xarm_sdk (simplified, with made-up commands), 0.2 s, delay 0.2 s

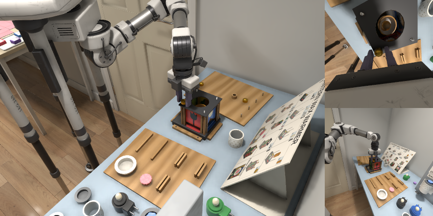R 585 -147 145, 0 0 -100, 78 -63 1, 33. Base. Camera 648 -860 754, -15 73 -66, 99 13 -8
arm.set_servo_cartesian([585.1, -147.2, 145.4, 179.7, 0.1, 51.3])
arm.set_gripper_position(251)
base.move(0.0, 0.0, 0.0)

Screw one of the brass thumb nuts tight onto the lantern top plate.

arm.set_servo_cartesian([585.1, -146.8, 145.5, 179.8, -0.1, 51.7])
arm.set_gripper_position(0)
base.move(0.1, 0.1, 0.0)
